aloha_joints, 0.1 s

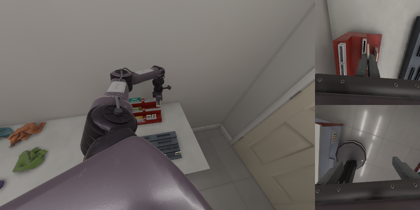R joints -19 125 24 122 -71 28 140, 399 -319 444, 0 0 -100, 0 -100 0, 110. L joints 57 69 -70 54 -75 -3 -132, 446 590 204, 1 -1 -100, -42 -91 0, 3. Torso joints 927. Base. Head 57 46. Camera 99 69 839, 37 58 -73, 84 -55 0
[1.000, 1.198, -1.213, 0.942, -1.301, -0.047, -2.301, 0.03, -0.338, 2.184, 0.413, 2.125, -1.245, 0.483, 2.437, 1.00, 0.927, 0.000, 0.000, 0.000, 0.994, 0.811]

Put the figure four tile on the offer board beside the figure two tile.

[1.015, 1.166, -1.225, 0.860, -1.294, -0.045, -2.351, 0.00, -0.336, 2.183, 0.413, 2.126, -1.247, 0.483, 2.437, 1.00, 0.927, 0.000, 0.000, 0.000, 0.992, 0.811]
